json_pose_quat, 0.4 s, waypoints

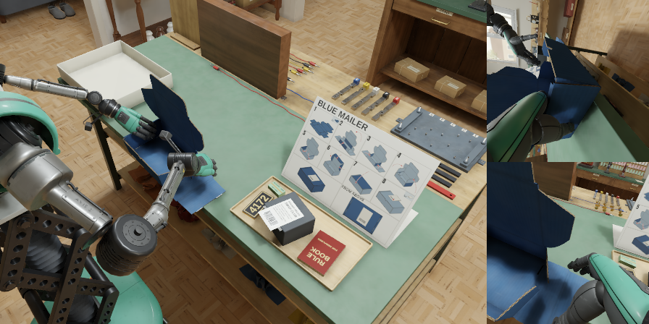R 443 -176 913, -10 41 -91, 99 2 -10, 96, tips 15 -12 123, 21 103 125, 4 106 125, -12 107 122, -28 103 103. L 473 158 852, 64 -5 -77, 3 100 -4, 6, tips 16 -50 124, 21 -71 125, 4 -72 125, -13 -72 122, -28 -72 109. Base. Camera -26 -940 1847, 47 53 -71, 74 -67 0
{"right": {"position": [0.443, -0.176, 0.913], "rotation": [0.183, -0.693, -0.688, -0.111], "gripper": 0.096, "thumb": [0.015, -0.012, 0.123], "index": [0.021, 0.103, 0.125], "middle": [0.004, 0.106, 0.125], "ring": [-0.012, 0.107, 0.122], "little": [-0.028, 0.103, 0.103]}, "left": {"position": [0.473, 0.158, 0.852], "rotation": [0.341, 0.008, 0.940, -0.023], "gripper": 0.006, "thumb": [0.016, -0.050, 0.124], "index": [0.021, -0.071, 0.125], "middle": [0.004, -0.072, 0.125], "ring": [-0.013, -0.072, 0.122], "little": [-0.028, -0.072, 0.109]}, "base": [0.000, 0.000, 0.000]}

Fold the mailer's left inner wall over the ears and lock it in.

{"right": {"position": [0.410, -0.104, 0.932], "rotation": [0.167, -0.705, -0.688, 0.037], "index": [0.021, 0.106, 0.124], "ring": [-0.013, 0.107, 0.121], "little": [-0.028, 0.104, 0.102]}, "left": {"position": [0.473, 0.158, 0.851], "rotation": [0.340, 0.008, 0.940, -0.026], "gripper": 0.000, "thumb": [0.016, -0.057, 0.121], "index": [0.021, -0.068, 0.125], "middle": [0.004, -0.073, 0.125], "ring": [-0.012, -0.070, 0.122], "little": [-0.027, -0.071, 0.109]}}
